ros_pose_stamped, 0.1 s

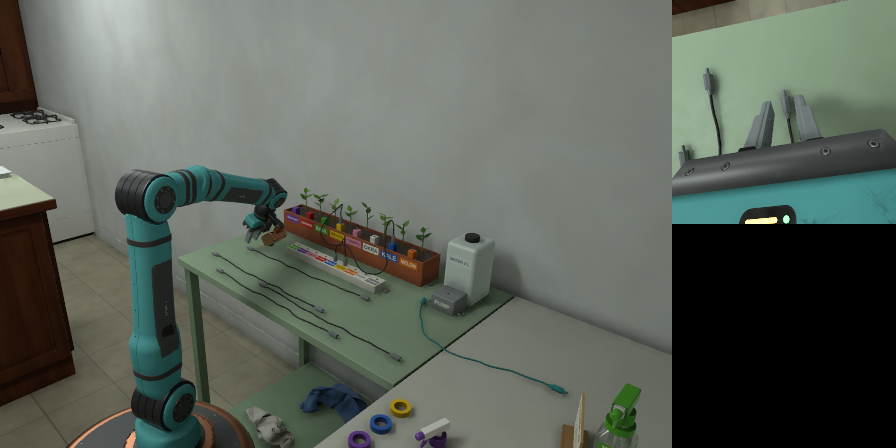R 545 343 51, -12 49 -86, 97 22 0, 27. Base. Camera -296 -1232 816, 57 73 -37, 79 -61 1
pose: {position: {x: 0.5448, y: 0.3433, z: 0.0512}, orientation: {x: -0.602, y: -0.755, z: -0.160, w: 0.205}}
gripper: {position: 0.0270}
base: {forward: 0.0000, left: 0.0000, turn_left: 0.000}

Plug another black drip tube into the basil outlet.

pose: {position: {x: 0.5444, y: 0.3428, z: 0.0253}, orientation: {x: -0.598, y: -0.758, z: -0.161, w: 0.203}}
